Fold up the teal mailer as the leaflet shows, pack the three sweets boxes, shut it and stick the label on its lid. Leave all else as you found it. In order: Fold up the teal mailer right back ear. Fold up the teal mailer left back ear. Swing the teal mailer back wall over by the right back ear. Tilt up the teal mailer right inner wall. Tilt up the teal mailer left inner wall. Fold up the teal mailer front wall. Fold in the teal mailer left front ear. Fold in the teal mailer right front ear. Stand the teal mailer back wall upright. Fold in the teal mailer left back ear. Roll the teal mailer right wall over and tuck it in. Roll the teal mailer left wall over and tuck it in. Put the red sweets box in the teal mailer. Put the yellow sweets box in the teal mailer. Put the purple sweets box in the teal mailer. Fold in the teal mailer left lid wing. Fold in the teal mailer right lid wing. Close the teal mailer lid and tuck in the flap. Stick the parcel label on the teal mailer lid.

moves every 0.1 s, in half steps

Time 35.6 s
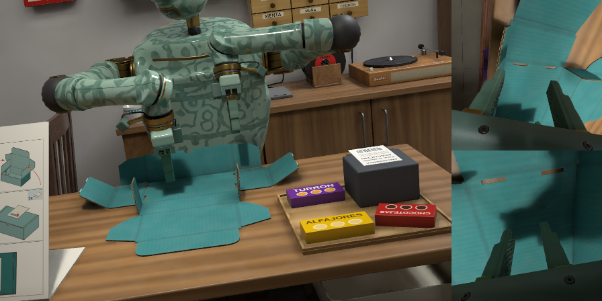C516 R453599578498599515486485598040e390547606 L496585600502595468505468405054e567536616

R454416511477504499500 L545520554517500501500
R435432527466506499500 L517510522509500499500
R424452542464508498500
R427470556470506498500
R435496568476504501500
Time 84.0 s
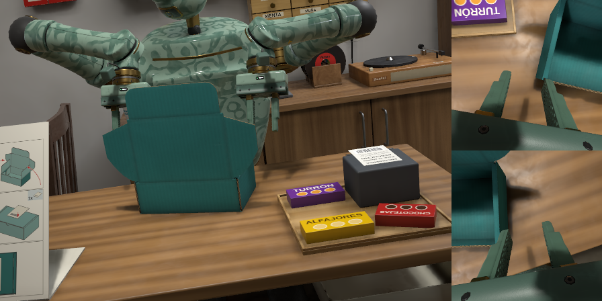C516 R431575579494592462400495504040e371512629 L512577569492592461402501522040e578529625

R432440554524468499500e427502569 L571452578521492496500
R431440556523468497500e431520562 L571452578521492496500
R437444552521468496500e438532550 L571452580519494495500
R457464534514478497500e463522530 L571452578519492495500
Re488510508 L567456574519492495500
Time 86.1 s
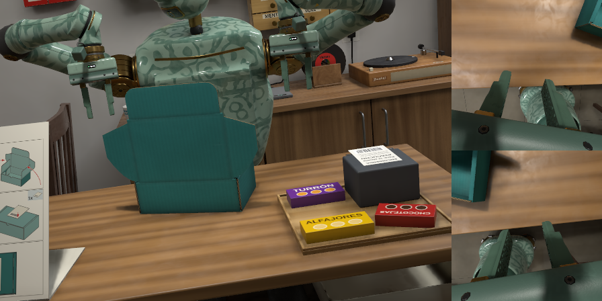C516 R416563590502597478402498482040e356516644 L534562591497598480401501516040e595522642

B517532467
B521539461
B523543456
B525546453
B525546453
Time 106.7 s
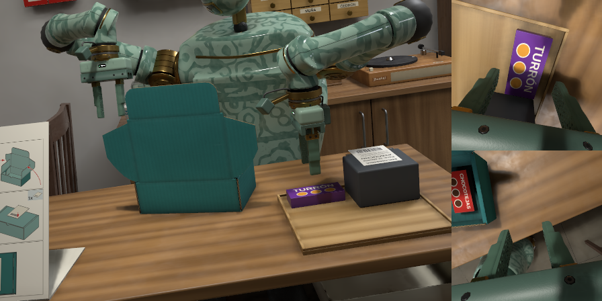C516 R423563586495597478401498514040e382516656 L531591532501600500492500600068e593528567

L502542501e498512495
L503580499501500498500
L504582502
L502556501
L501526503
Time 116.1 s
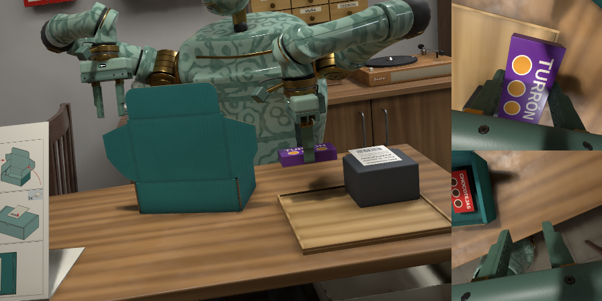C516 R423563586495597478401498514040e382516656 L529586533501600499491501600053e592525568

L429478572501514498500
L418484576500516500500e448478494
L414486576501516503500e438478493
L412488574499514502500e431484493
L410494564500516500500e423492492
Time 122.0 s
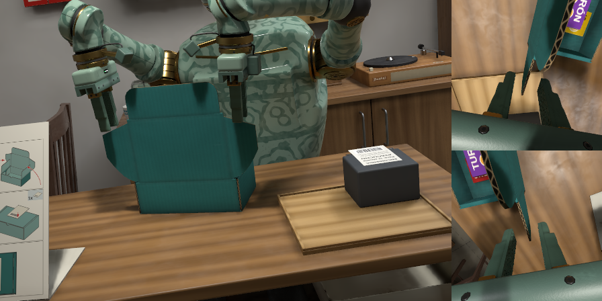C516 R431563547505600501477502403030e409515617 L498562530495600503523498597030e562516567

R504532502 L501530503
hold
L500510500500500500500
L499510497
hold
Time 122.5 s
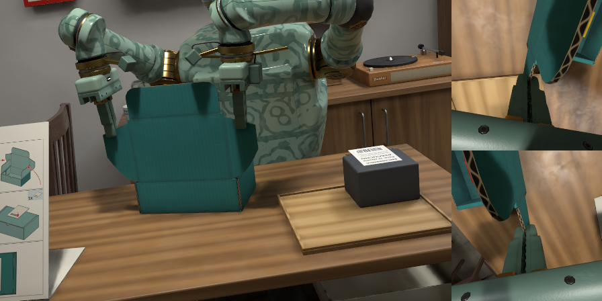C516 R431565548505600501478502402002e408516617 L499565531495600503523498597002e562517566

R500512500503506499500 L498510499500496500500
R504512506502532501500 L500510506501470498500
R507512514502560501500 L500510515501442498500
R513510521502582501500 L499510523501420498500
R519510521502596501500e483492519 L495510526501408498500
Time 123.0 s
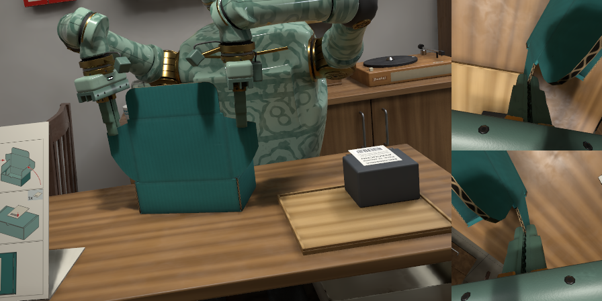C516 R432565551504600498444501417002e405515620 L499565533494600501487499599002e565517566

R523510518504604502500e492490514 L488510528502400496500
R527510513504608502500e500492504 L484510528502396496500
R529510508503608503500e508494497 L479510524502398496500
R529510503503604503500e514494493 L478508521502402496500
R525510497504590502500 L479508515502414496500
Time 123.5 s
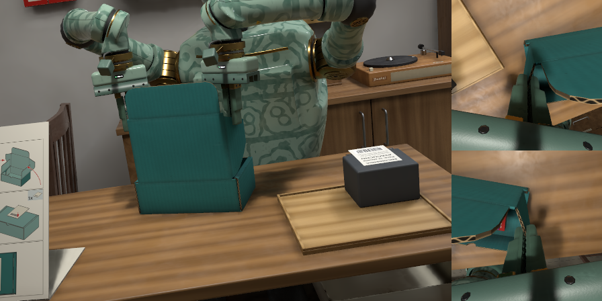C516 R440565555499600495400498494002e406512622 L495565539497600495415501552002e563515567

R517510496502574501500 L480510511501430498500
R510512502493546501500 L487512514495456502500
R503516512483524504500 L497514518485480505500
R501520522473510508500 L504520528474494506500
R501524529466504509500 L507524531466498509500
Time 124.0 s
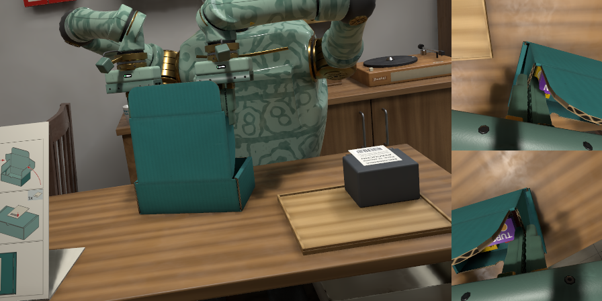C516 R444567557494598483404499529002e403512625 L493566544497598482402500520002e565514567

R504526532460502512500 L510528532461498510500
R506528533459502511500 L510532532460500512500
R506532533459504511500 L509534530459500511500
R505532530460504512500 L510536528460500512500
R504530526463502510500 L508534523463498510500
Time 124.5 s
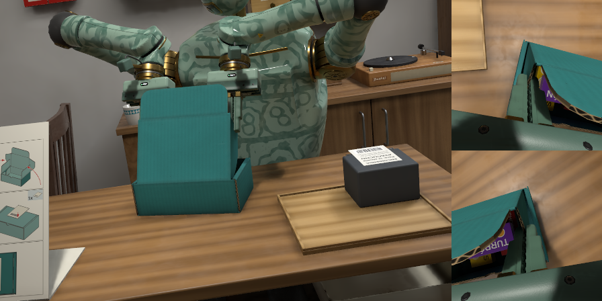C516 R445574565485583447404501529002e394512634 L494573552487583446402498521002e571513569

R505524519468500508518 L507530518470498509500
R503514512483500504500 L506520511482498506500
R504506506496500500500
L502504501
R500496504501500498526
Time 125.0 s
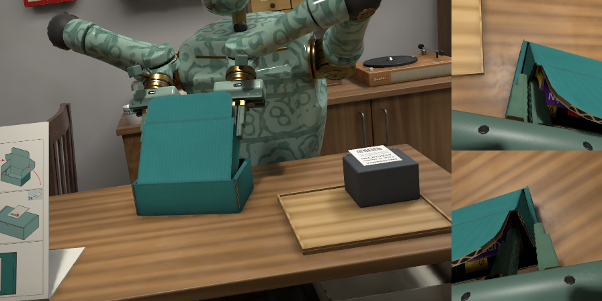C516 R446577568483574435404503528020e394513634 L495576555484573433402497521002e568512569

R494474524504502491500
R489452541509502478500
R482454538515502459500e444528583
R475470522521502444500
R471480512523502436500
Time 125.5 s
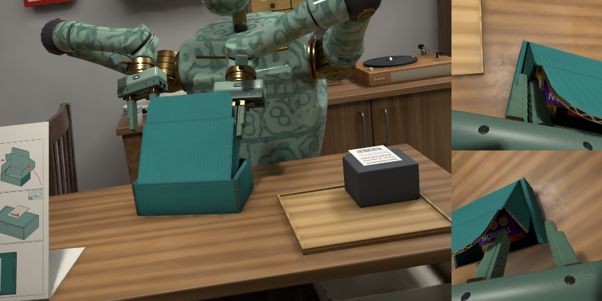C516 R443569575502582443408524532046e383519650 L495576555484573433402497521002e568512569

R470480509523504434500
R473480508523504434500
R477480508525504437500
R484482506523504436500
R490484502523504434500
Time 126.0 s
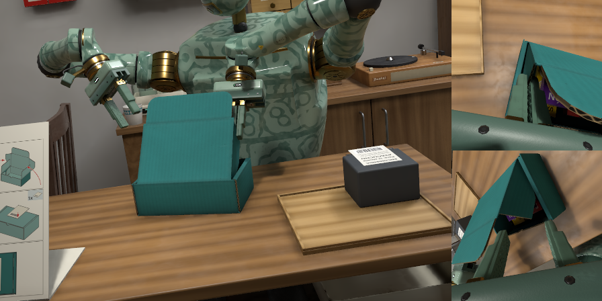C516 R436564577549578461436562545046e374535661 L495576555484573433402497521002e568512569

R496486498523502434500
R503486497523502434500
R510486496523504434500
R516486494525504435500
R519488491525504437500
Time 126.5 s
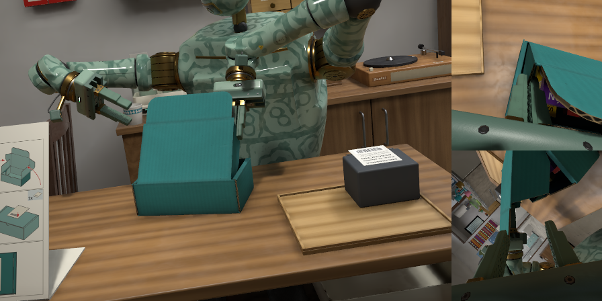C516 R438561576585545473480575563046e372545661 L495576555484573433402497521002e568512569

R522488490523502436500e499530491
R521488491523504434500
R519488491522504438500
R511494494514502461500
R505496498504500484500
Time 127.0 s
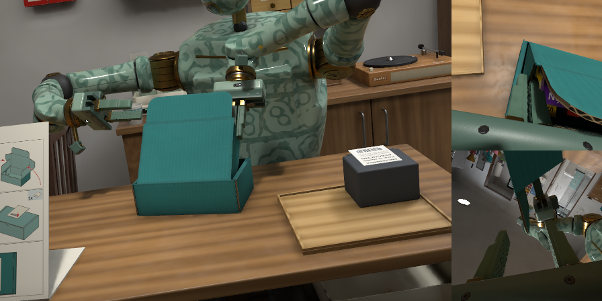C516 R442559574597502475518561577046e372553659 L495576555484573433402497521002e568512569

hold
hold
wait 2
R502500501
R504500500
hold
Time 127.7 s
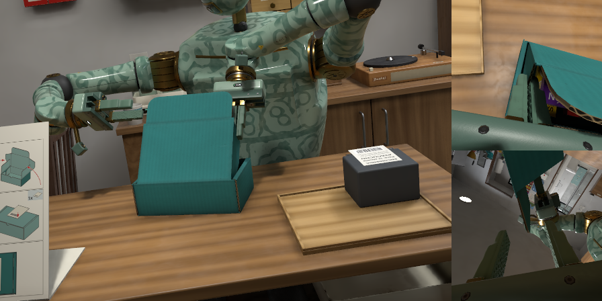C516 R443559574597501476519561577046e372553659 L495576555484573433402497521002e568512569

hold
hold
R520500493500498500494
R540502487497498501500
R551504482497498501500
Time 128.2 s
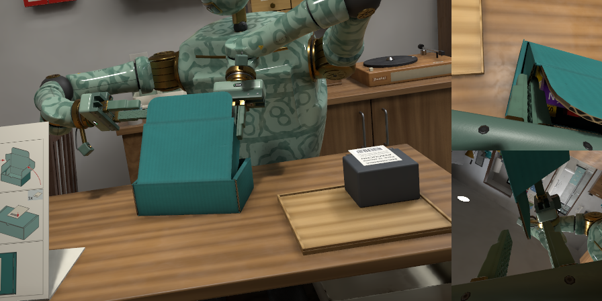C516 R448559572597501477517562576040e373554656 L495576555484573433402497521002e568512569

R546504483497498501460
R528502490
hold
R504500500
hold
hold
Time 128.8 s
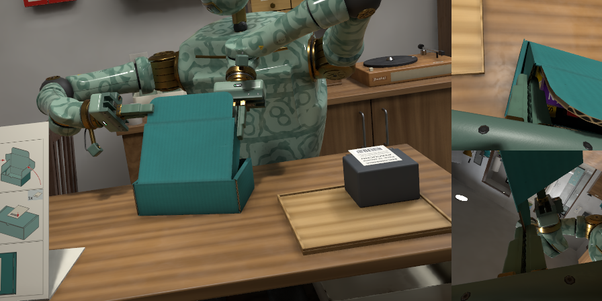C516 R453559570597501477517563576002e374554652 L495577555484573434402497520002e568512569

L500502500503500499518
L500502500503498499500
L505494504502494501540
L524468530506486507540
L548442555513476514500e546468524
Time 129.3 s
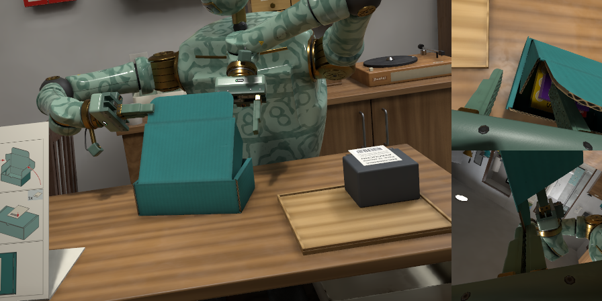C516 R453559570597501477517563576002e374554652 L498573558486575435401494513060e569511570

L570436566524458525500
L573446563534442538500
L544460551536428543500
R501502503495498502500 L504470541532420542500
R502514512463498510500 L462480534529416540500
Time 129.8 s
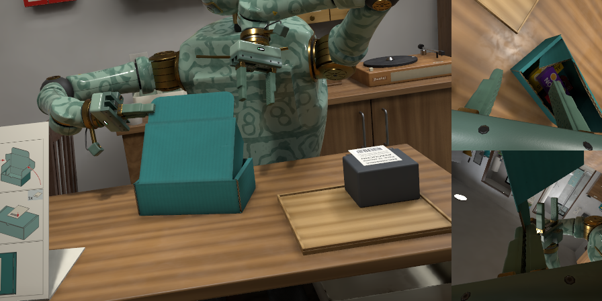C516 R454559570597501477516564575002e374554652 L508562571490585449415466460060e580509572

R504528521427498519500 L438486528527414539500
R504536521408500522500 L428490522527416539500
R503538519403500524500 L425494514524422536500
R503538514402502526500e499526513 L416506497515444526500
R502540510402502526500 L407520478509468515500e422520495
